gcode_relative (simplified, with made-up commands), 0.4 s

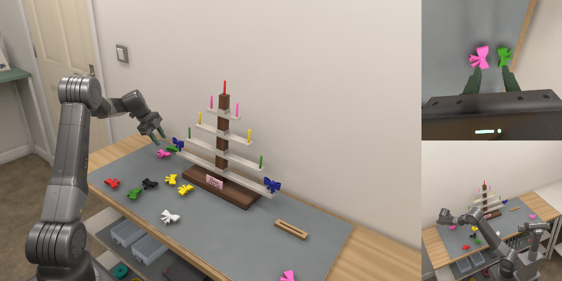R 677 258 93, 37 -23 -90, 93 17 34, 39. Base. Camera -161 -703 773, 69 55 -48, 63 -78 2

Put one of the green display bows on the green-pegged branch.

G91 G1 X40.2 Y21.5 Z-14.9 A-1.5 B15.8 C1.6 S38.8
